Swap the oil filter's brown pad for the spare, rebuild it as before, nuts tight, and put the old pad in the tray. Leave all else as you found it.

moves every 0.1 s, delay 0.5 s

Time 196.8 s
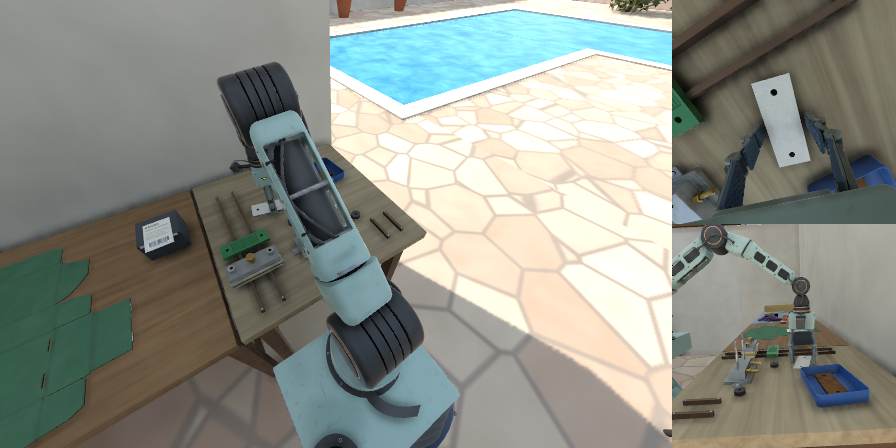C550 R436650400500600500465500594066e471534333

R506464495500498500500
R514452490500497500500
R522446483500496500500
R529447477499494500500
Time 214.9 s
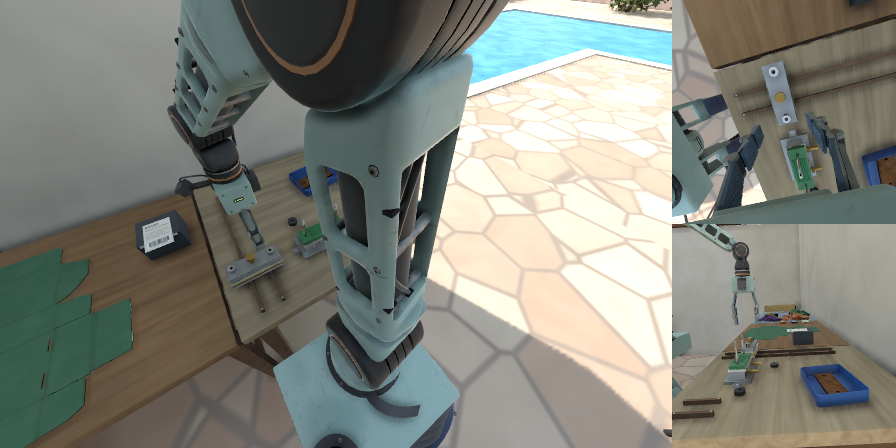C550 R443613336500600501445500583075e500500285

R500500500
hold
hold
R500509500
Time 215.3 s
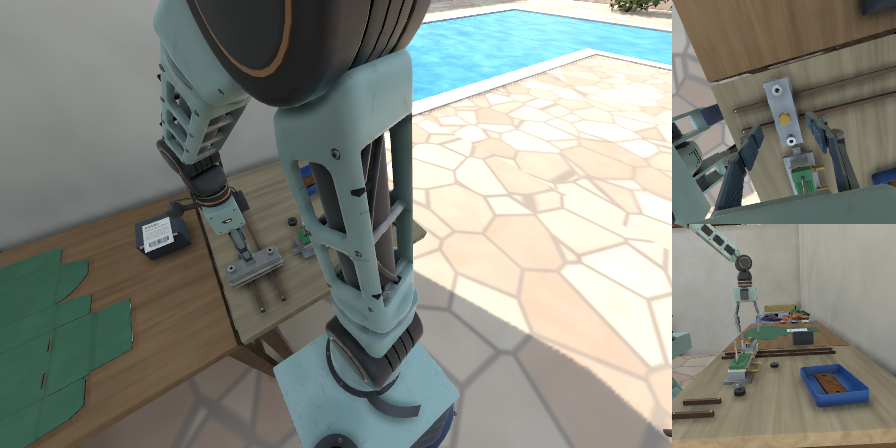C550 R437622332500600500445500583075e495501289

R500520500
R501531501500501499500
R501537501
R500540500500500500500
R500536500
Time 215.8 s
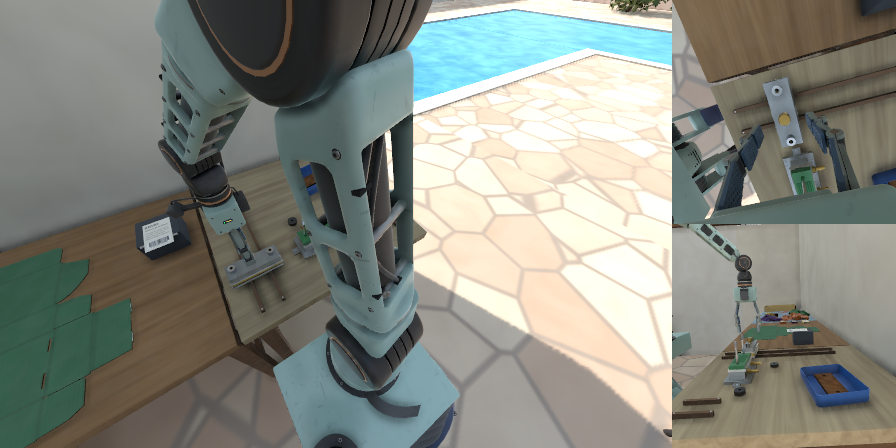C550 R437622332500600500445500583075e495501289

R500527500
R500519500
R501510500
hold
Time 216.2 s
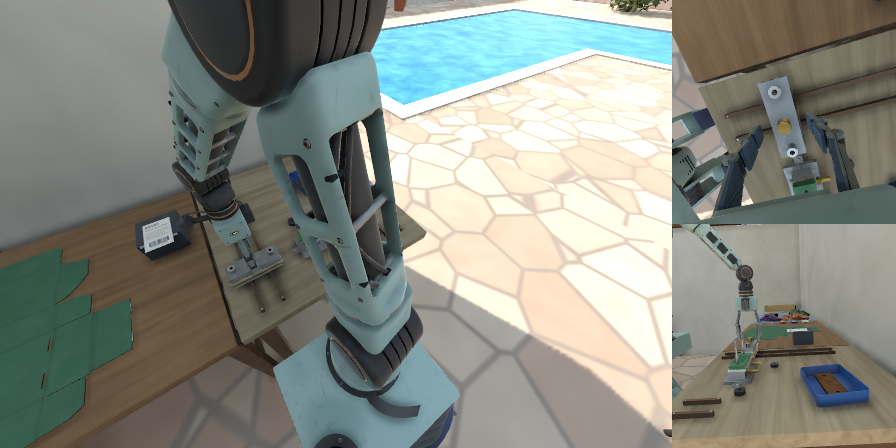C550 R437634332500600500446500584075e489504295

hold
hold
hold
R500500500500500500477
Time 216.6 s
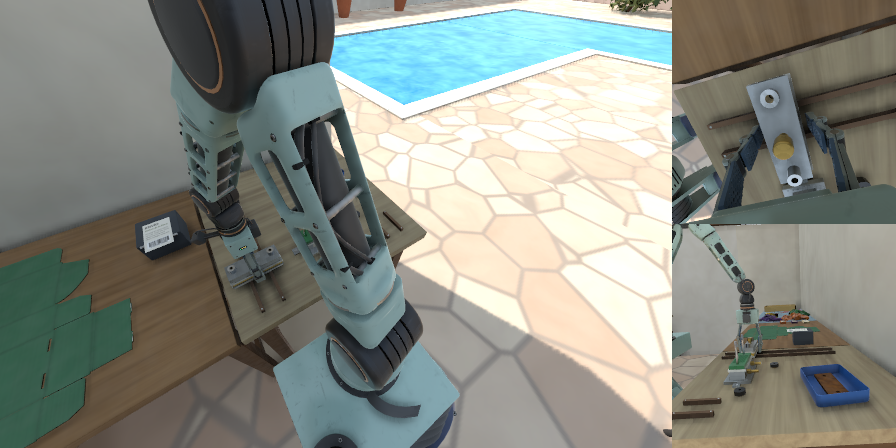C550 R437647332500600500445500584075e482508302

hold
hold
hold
hold
hold
